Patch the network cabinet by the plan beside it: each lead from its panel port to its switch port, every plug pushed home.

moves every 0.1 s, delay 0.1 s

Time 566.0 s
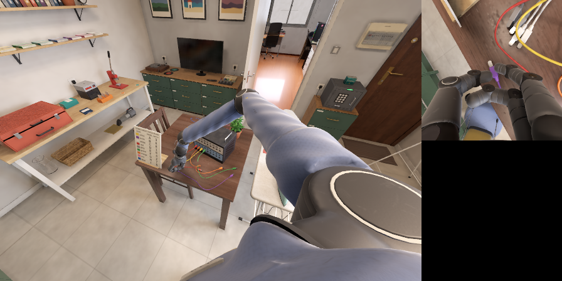C543 R431739418470595503580523556000t500490666i515514676m485475619e539585402

R497502500
R498501499
hold
hold
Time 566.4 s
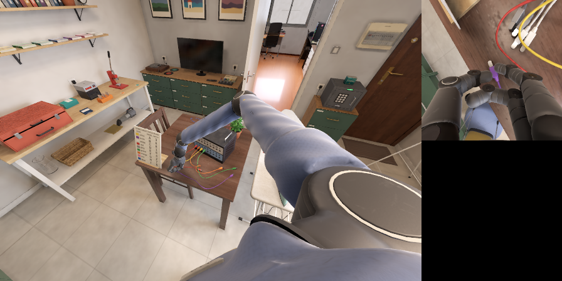C543 R430740419470595504580523555000t500490666i515514676m485475619e537586402

hold
hold
hold
R500498500
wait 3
Rt500485503i500510500
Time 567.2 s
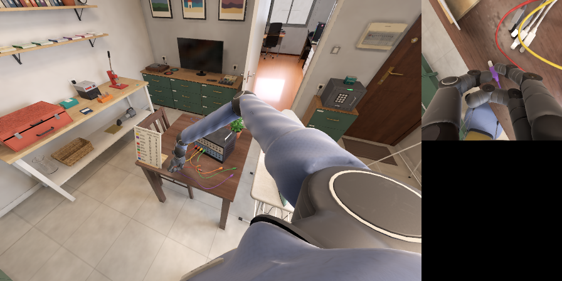C543 R430740419470595504580523555000t500490666i515514676m485475619e538586402

Rt500487501i500511500
Rt500490499i500512501
Rt500487501i500506502
Rt500492501i500499501
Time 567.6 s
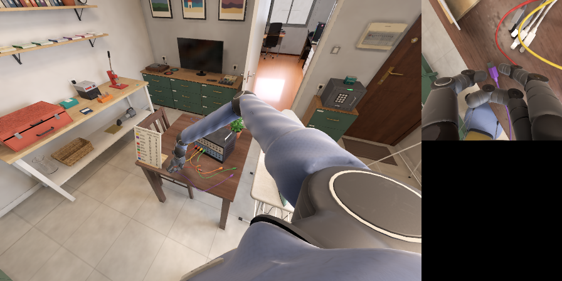C543 R430740419470595504580523555000t500477667i515524677m485475619e538586402

Rt500495502i500496502
Ri500493502
Rt500501501i500492501
Ri500492501
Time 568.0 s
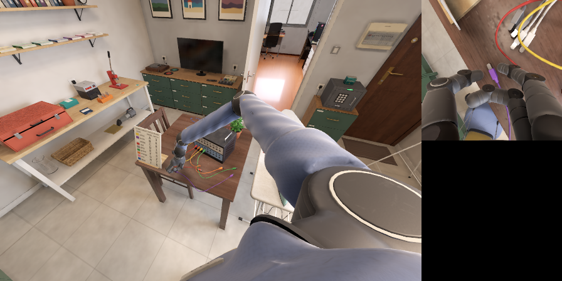C543 R430740419470595504580523555002t500472669i515518679m485475619e538586402

Ri500496500
Ri500502499
Ri500508498
R500497499
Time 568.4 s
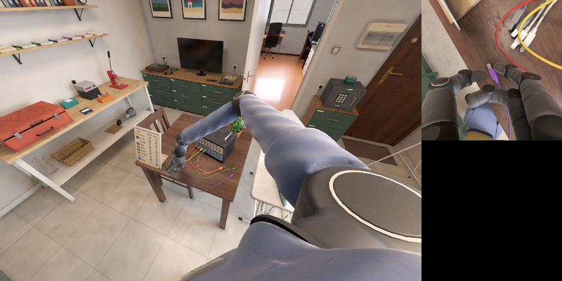C543 R430740419470595504580523555001t500472669i515516678m485475619e538586402

R500491499i500505500
R500485499i500501501
R500482498
R500483498e501491502
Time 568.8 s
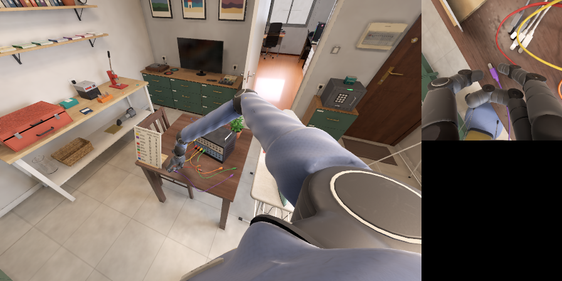C543 R430736419470595504580523555003t500472669i515521678m485475619e539583403

R500488499e497492502
R500494499e496497501
Re499503499
R499497500
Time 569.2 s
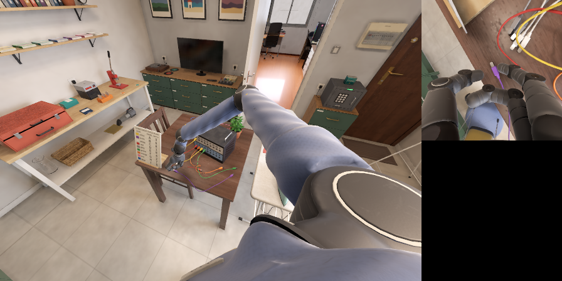C543 R430733419470595504580523555003t500472669i515521678m485475619e539580403

hold
hold
hold
R504497496504500510500
R508495494509501520500
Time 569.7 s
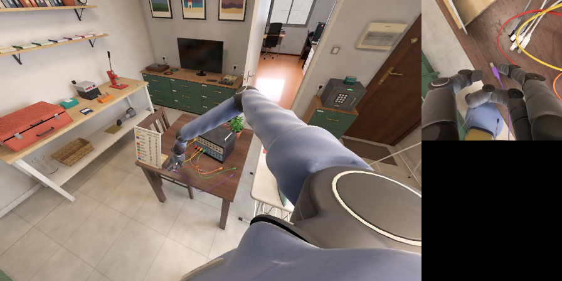C543 R430733419469595504580524555003t500472669i515521678m485475619e544582403

R513495492515504521500
R510494491520507518500
R507496490524510513500
R505498492524513509500
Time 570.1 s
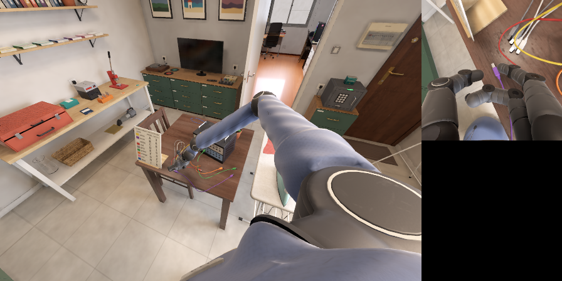C543 R433731417447580527576531557003t500472669i515520678m485475619e563590400

R503506493519511505500
R503514495513508503500
R502512497508505502500
hold
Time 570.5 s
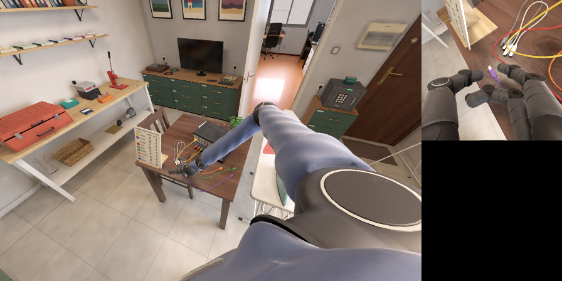C543 R435734416448568552582523552003t500472669i515520678m485475619e562600397

R501500498502501501500
hold
hold
hold
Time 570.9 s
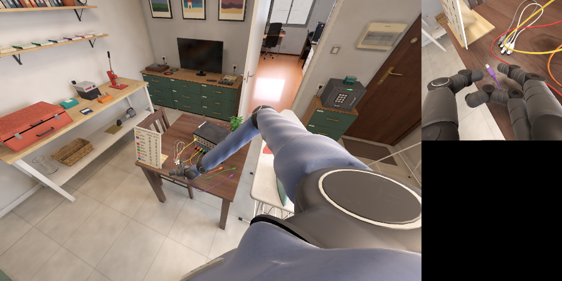C543 R435735415448566554583523552003t500472669i515520678m485475619e561601397

hold
hold
Rt500508499i500496500
hold
Rt500506500
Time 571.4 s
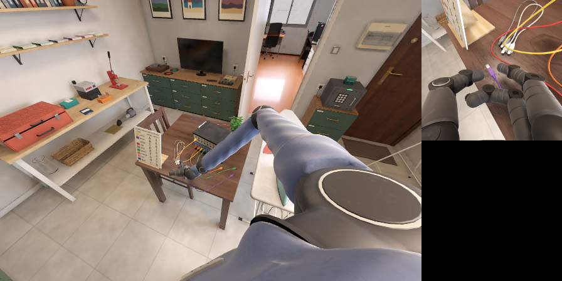C543 R435735415448566554583523552000t500478668i515518678m485475619e561601397

hold
hold
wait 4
R497506500
R494514501500501500500
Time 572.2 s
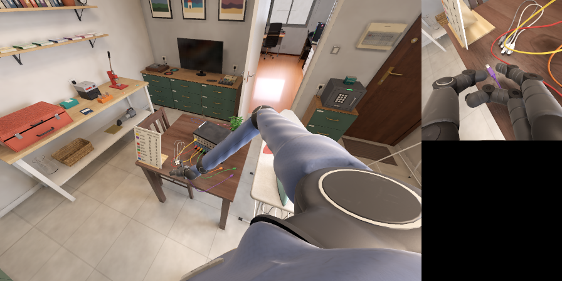C543 R435736416448566554583523552000t500480669i515517678m485475619e560602397

R495516500
R498512499
R498506500
R495501501
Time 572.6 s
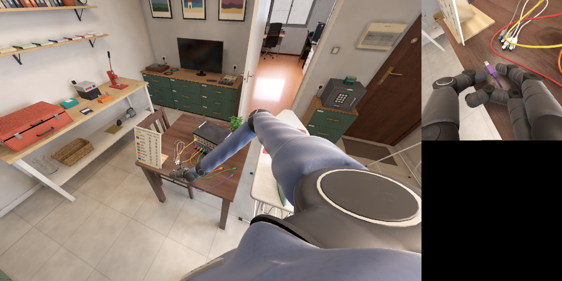C543 R433742416448566554583523551000t500480669i515517678m485475619e557606395

R494499502
R495499501
R496499500
hold
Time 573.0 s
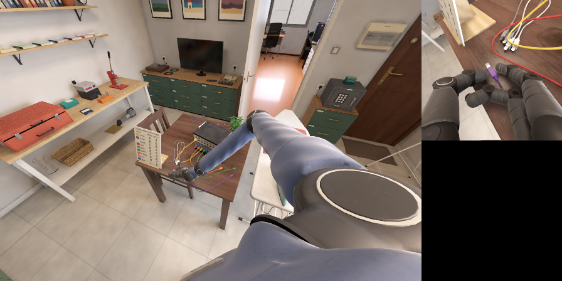C543 R431742417448566554583523551000t500480669i515517678m485475619e556606395

R499498499
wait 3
R499501499501501500500
R499503499
hold
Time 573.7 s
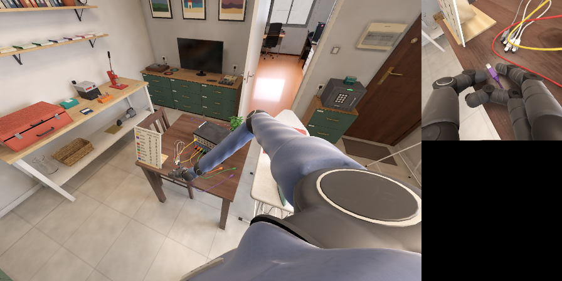C543 R431743417449566555583523550000t500480669i515517678m485475619e555607395

hold
hold
R500500499
R500501499
Re497500501
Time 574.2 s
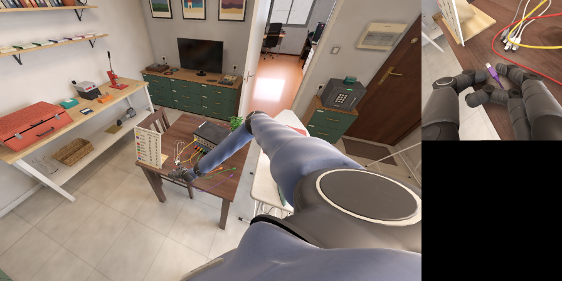C543 R431744417449566555583522550000t500480669i515516678m485475619e554608395

R500500499t500501498
Rt500501497
Rt500500497
Rt500508499i500497501
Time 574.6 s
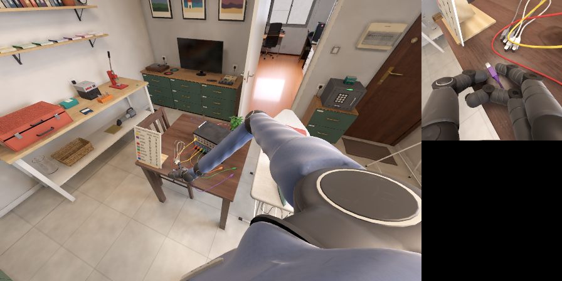C543 R431743417449566555583522550000t500481666i515516678m485475619e554607396

Rt500507501i500482492
Ri500483492
Rt500503501
Rt500507499i500488494
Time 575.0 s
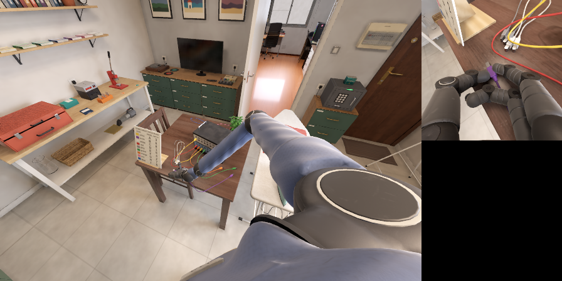C543 R431743417449566555583523550000t500485667i515510676m485475619e554607396

Rt500510496
Rt500513493
hold
Rt500513493
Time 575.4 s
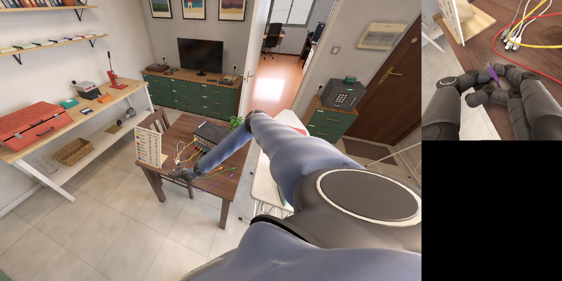C543 R431743417449566555583523550000t500487667i515511676m485475619e554607396

Rt500513493
Rt500513493
hold
hold
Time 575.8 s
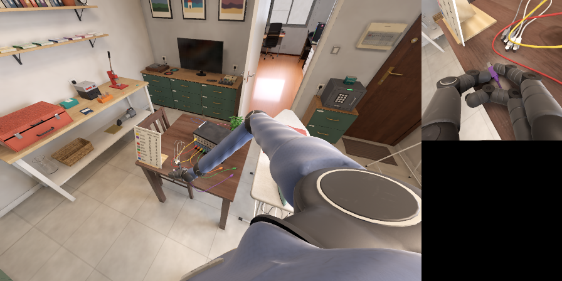C543 R431743417449566555583523550000t500488667i515512676m485475619e554607396

R498497502498499501500
R495493504495497502500
R489485507490495504500
R484477510486494506500
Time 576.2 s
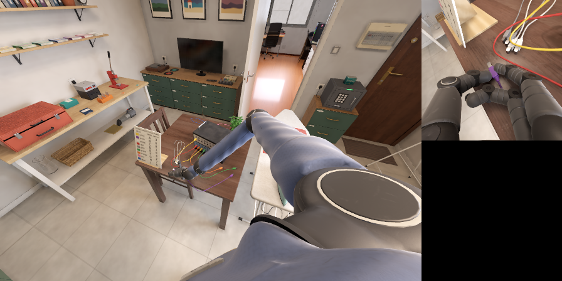C543 R428741419445568548581529551000t500489667i515513676m485475619e556604396

R484469514485497507500
R487461516486503506500
R492456517490509505500
R500456518493514504500e512482504
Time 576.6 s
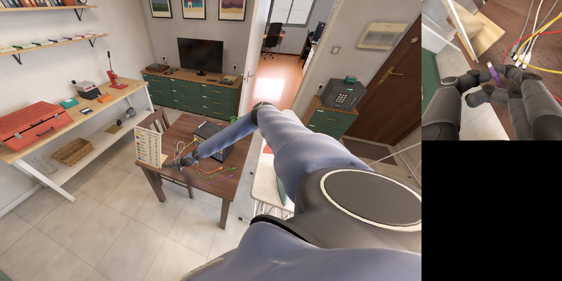C543 R423726425440570538579545542000t500489667i515513676m485475619e562595398

R507461516495519503500e512487502
R512468513496523504500e511494500
R516474511496527505500
R518478511496528505500
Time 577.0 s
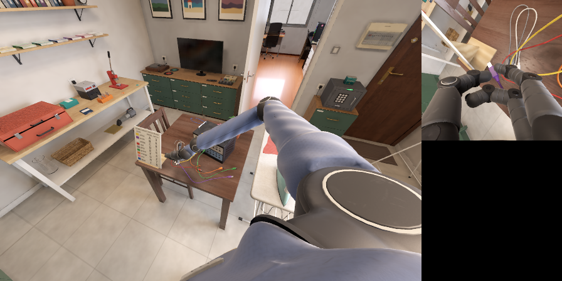C543 R428713432449570550584553511000t500489667i515513676m485475619e567592399

R520480511497529505500
R521483510498530506500
R521486510499530506500
R521489510499530506500
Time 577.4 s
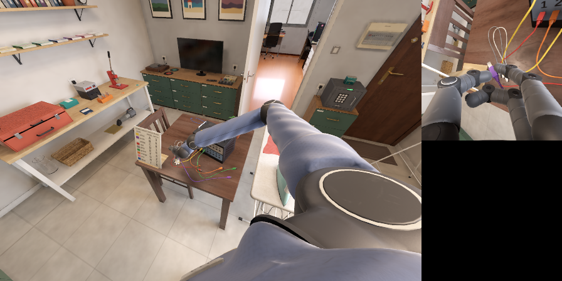C543 R437706438468569565576560474000t500489666i515513676m485475619e570597397

R520492509499530506500
R520496509500531506500
R518500508501529506500e484546483
R516502507502527505500e480549480
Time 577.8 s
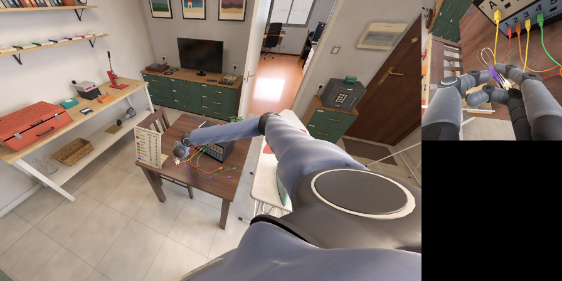C543 R446704443490568572552566445000t500489666i515513676m485475619e568612391

R514502507502526504500e477556474
R513503507502526504500e474564466
R513503507503524505500
R512503504506516508500
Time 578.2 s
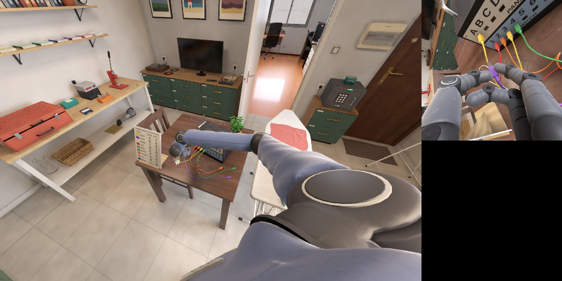C543 R452705447510567573525570433000t500489666i515513676m485475619e560636378

R510502503510508512500e521465519
R511500505511505514500e528445531
R510501503510502514500e521443529
R508501503510500513500e513443527
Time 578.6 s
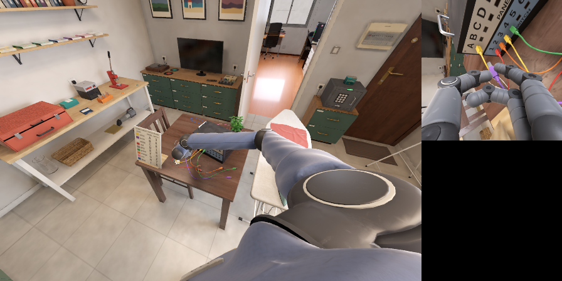C543 R456705449506558581505581442000t500489666i515513676m485475619e568620387

R507501502509499512500e504445525
R507501503509499512500e496450522
R506500503509499513500e488454520
R506501503509500513500e480460517
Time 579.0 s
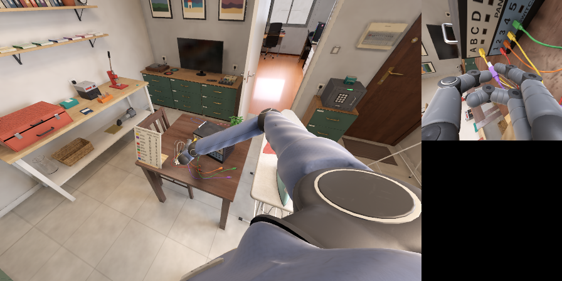C543 R459706451497547588489588453000t500489666i515513676m485475619e567600397

R506500503509500513500e472466514
R505501503508500512500e468475511
R505501502507500510500e471485507
R503500501506500508500e476494503
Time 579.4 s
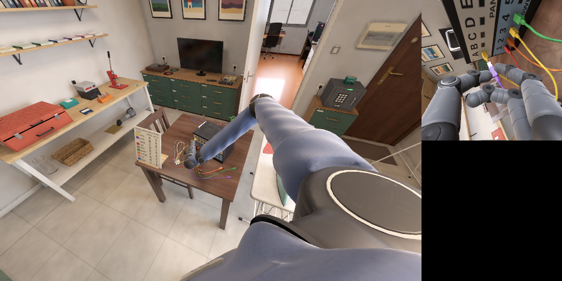C543 R461706453489535593473589463000t500489666i515514676m485475619e554587402

R503500500505500506500
R502499500505500506500e481500500
R501500500504500505500
R502500500505501505500e485511497
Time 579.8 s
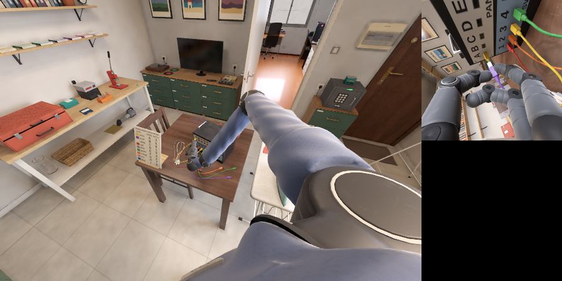C543 R463707454486528595466588469000t500489666i515514677m485475619e545585402

R500500501505500506500e487520495
R501501499504500506500e497534491
R506502505507501508500e497542488
R512504513510501512500e493548484
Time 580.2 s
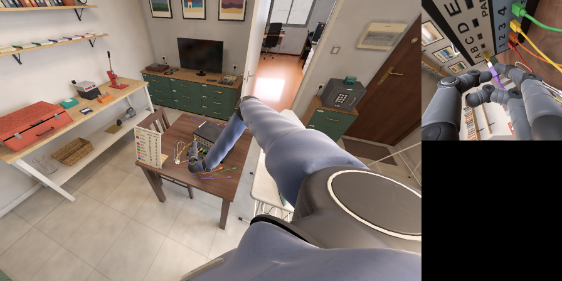C543 R463707456485521597457587474000t500489666i515514677m485475619e542595400

R512504515511500513500e493545484
R508502510508500509500e497533487
R504501504505500505500e501523491
R502499501e505517493
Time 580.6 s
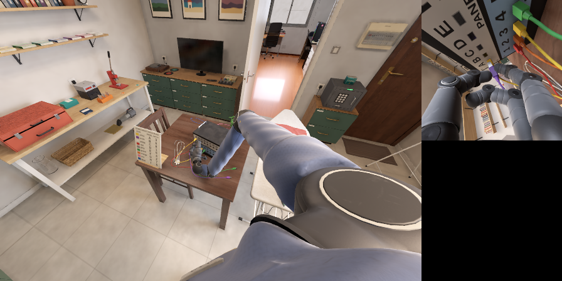C543 R467709461483509598445582483000t500489666i515514677m485475619e540608395

R501499500502500501500e507513495
hold
R500499498
hold
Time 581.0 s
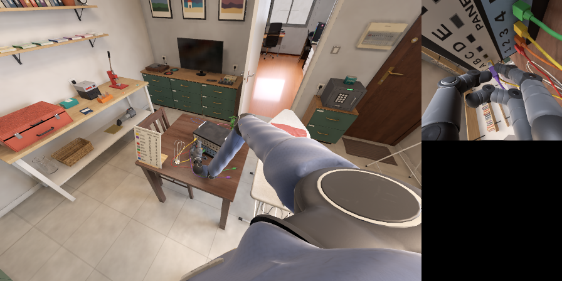C543 R467709462482507598444582484000t500489666i515514677m485475619e541610394

hold
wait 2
R500497497
hold
hold
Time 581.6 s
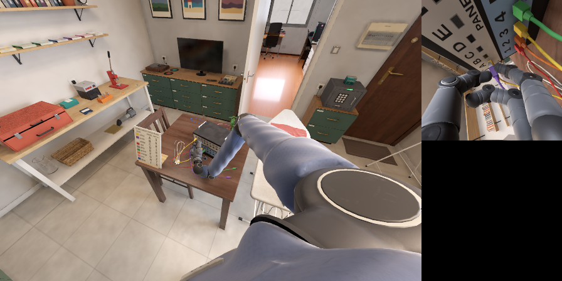C543 R467708462482507598445582484000t500489666i515514677m485475619e541610394

hold
hold
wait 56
R501498499
R503498501499500499500e517502499
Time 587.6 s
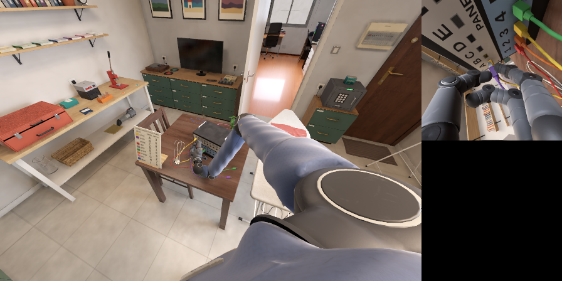C543 R467708462482507598444582484000t500489666i515514677m485475619e542610394

R504498502499500498500e523502499
R506497502499500498500e523502499
R503497501499500499500e520502498
R503497501499500499500e519503498
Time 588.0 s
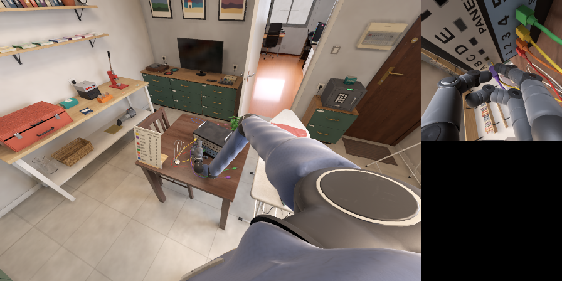C543 R469708463483509598446582483000t500489666i515514677m485475619e549611394

R502498500e517504497
R502498500e515504497
R501497500500499500500
hold
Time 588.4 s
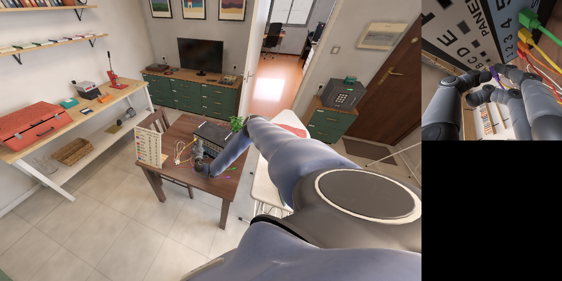C543 R470709464483511598447583482000t500489666i515514677m485475619e553612393

hold
R500498498
R501498500500499500500e509503498
R502498502e515504497
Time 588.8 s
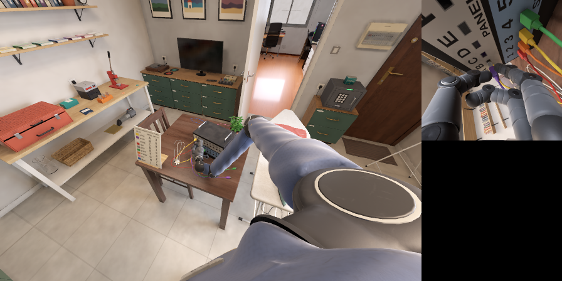C543 R470709464482511598447583481000t500489666i515514677m485475619e554612393

R502498502500499499500e515504497
Re512506496
R500498499500499500500
R500498499e511507495
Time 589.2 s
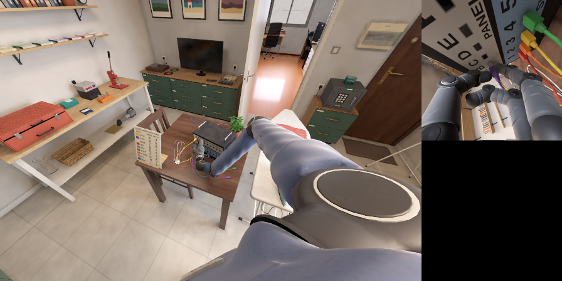C543 R470709466481511598448583480000t500490666i515514677m485475619e558614392

R501498498e511509494
R502498498e510509495
R501498499e508508495
R500499500e508508495
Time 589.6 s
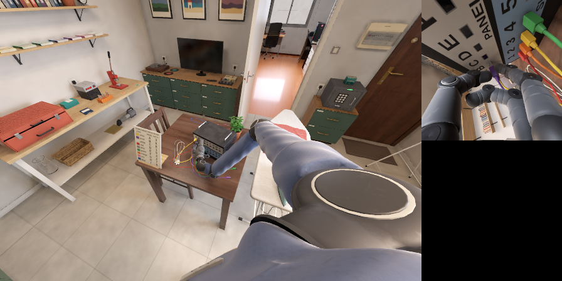C543 R470708466481511597448583480000t500490666i515514677m485475619e562617390

R499499501e507508495
R499498501e507507496
R500497500499500499500e507501498
R501497499498500498500
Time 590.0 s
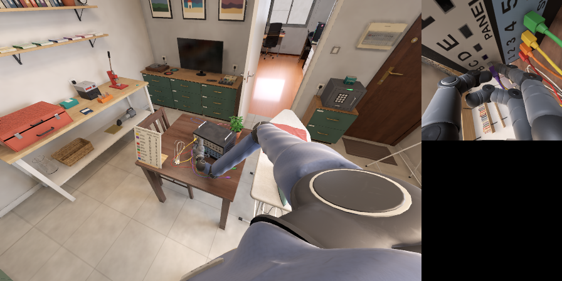C543 R470708466481511597448583480000t500490666i515514677m485475619e565618389

R502498499500500499500
R502499499502500502500
R501499500503500503500
R500499500503500503500
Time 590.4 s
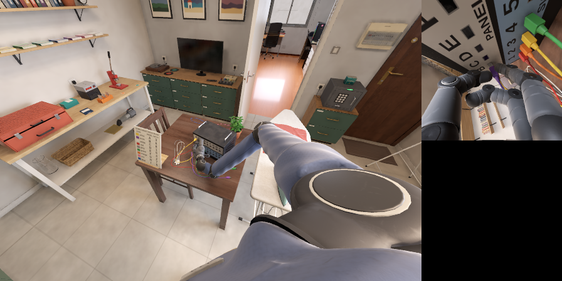C543 R471709466481511597448583480000t500490666i515514677m485475619e565619388

R500499500501500501500
R501498501499500498500
hold
hold
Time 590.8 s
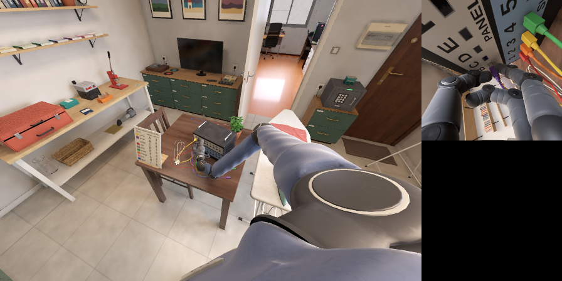C543 R471709466481511598448583481000t500490666i515515677m485475619e565619389

R500498500
hold
hold
R500498501498500498500
R500497502497500497500
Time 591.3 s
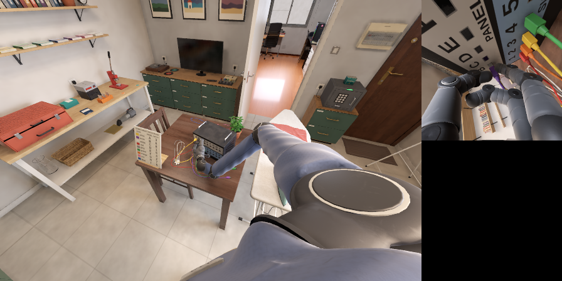C543 R471709466481511597448583480000t500490666i515515677m485475619e566619389

R501498502500500501500
R502499501503500506500
R501498501501500502500
R500497502497500496500
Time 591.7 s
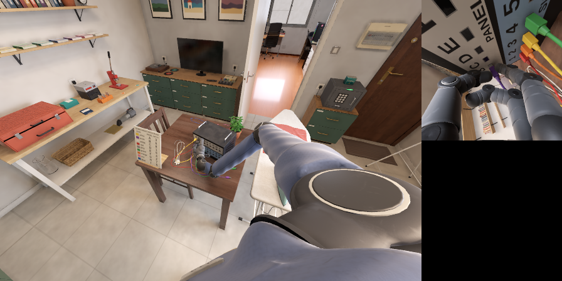C543 R471709467480511597446582480000t500490666i515515677m485475619e566619388

R501498502499500499500
R502498502503500504500e494505499
hold
R501498503500501500500
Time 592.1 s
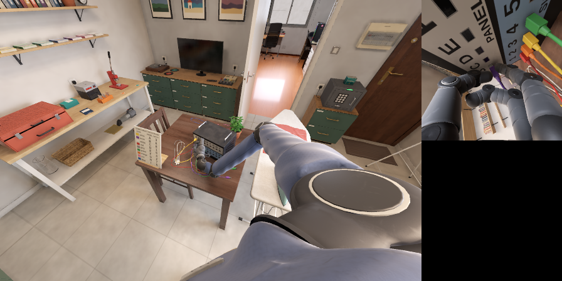C543 R471708468480510597446582480000t500491665i515515677m485475619e565619389

R501498503499501498500
R501498503
hold
hold
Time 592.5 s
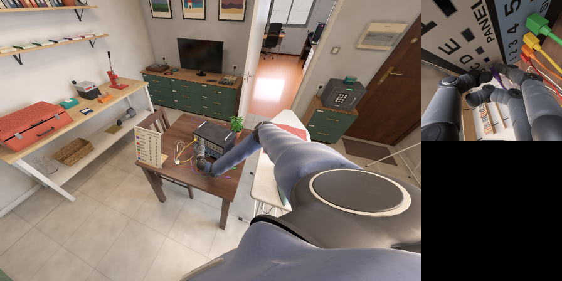C543 R471708468481512597447582480000t500491665i515515677m485475619e566618389

R502498503
hold
R502498504
R502498505
